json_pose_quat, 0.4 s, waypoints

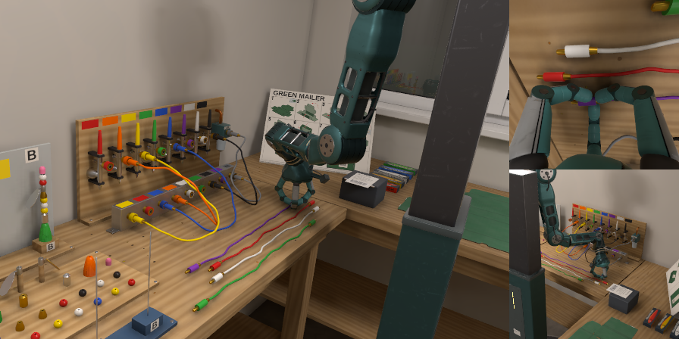R 293 -235 850, -1 -7 -100, 60 80 -6, 10, tips 0 -12 135, 9 5 135, -14 8 136. Base. Camera -167 1000 1403, 42 -85 -32, -88 -47 10
{"arm": {"position": [0.293, -0.235, 0.850], "rotation": [0.007, 0.316, 0.948, -0.035], "gripper": 0.010, "thumb": [0.000, -0.012, 0.135], "index": [0.009, 0.005, 0.135], "middle": [-0.014, 0.008, 0.136]}, "base": [0.000, 0.000, 0.000]}

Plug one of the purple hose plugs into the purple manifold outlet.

{"arm": {"position": [0.294, -0.235, 0.849], "gripper": 0.000, "thumb": [0.000, -0.005, 0.131], "index": [0.001, 0.001, 0.128], "middle": [0.000, 0.000, 0.127]}}
